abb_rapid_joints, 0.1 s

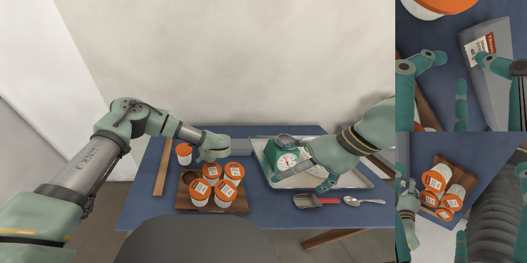R joints 104 79 -81 139 -108 103 36, 338 -293 1023, 21 22 -95, -97 13 -19, 142, tips 0 -83 146, 71 41 147, -71 41 146. L joints 95 -1 -115 95 -149 94 91, 546 -39 850, 54 14 -83, 80 20 56, 44, tips 0 30 146, 26 -15 147, -26 -15 147. Torso joints 324. Base. Head 0 40. Camera 110 -3 1368, 76 0 -65, 0 -100 0
T_ROB_R: MoveAbsJ [104.3,78.8,-80.7,139.2,-107.6,103.4,36.4], vmax, fine, tool0;
T_ROB_R: g_MoveTo 142.1;
T_ROB_R: Set_thumb [0.0,-82.6,146.4];
T_ROB_R: Set_index [70.8,40.9,146.8];
T_ROB_R: Set_middle [-70.9,41.1,146.4];
T_ROB_L: MoveAbsJ [94.6,-0.8,-114.9,95.4,-148.6,94.4,91.0], vmax, fine, tool0;
T_ROB_L: g_MoveTo 44.1;
T_ROB_L: Set_thumb [0.0,29.9,146.4];
T_ROB_L: Set_index [25.8,-15.1,146.6];
T_ROB_L: Set_middle [-26.2,-15.3,146.8];
Set_torso [324.1];
Set_base [0.0,0.0,0.0];
Set_head [0.0,40.1];

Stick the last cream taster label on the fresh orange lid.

T_ROB_R: Set_thumb [0.0,-82.7,146.7];
T_ROB_R: Set_index [70.3,40.6,147.3];
T_ROB_R: Set_middle [-70.9,41.0,146.5];
T_ROB_L: MoveAbsJ [93.5,-0.3,-114.8,91.1,-148.0,91.9,88.2], vmax, fine, tool0;
T_ROB_L: g_MoveTo 44.3;
T_ROB_L: Set_index [25.8,-14.9,146.7];
T_ROB_L: Set_middle [-26.9,-15.4,146.8];
Set_base [-0.1,-0.1,0.0];
Set_head [0.1,40.1];
